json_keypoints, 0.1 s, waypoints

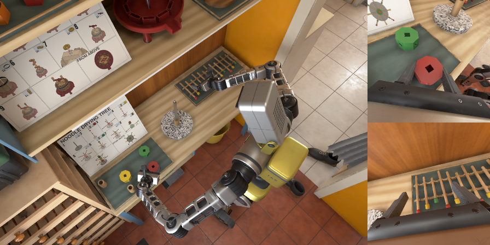R 573 -264 127, 75 -13 -64, -18 -98 0, 110. L 464 322 35, 36 -67 -65, -88 -47 0, 60. Base. Camera 41 527 1471, 29 -33 -90, -78 -62 -2
{"right": {"points": [482.1, -248.2, 203.7, 584.1, -200.2, 126.8, 561.1, -328.1, 126.3]}, "left": {"points": [420.2, 402.9, 112.3, 428.5, 303.4, 34.7, 498.6, 341.2, 34.7]}, "base": [0.0, 0.0, 0.000]}

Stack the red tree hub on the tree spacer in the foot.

{"right": {"points": [481.0, -248.7, 204.0, 582.6, -200.1, 127.0, 560.7, -328.2, 126.8]}, "left": {"points": [420.4, 396.0, 154.6, 432.6, 298.3, 77.7, 494.2, 330.7, 77.9]}}
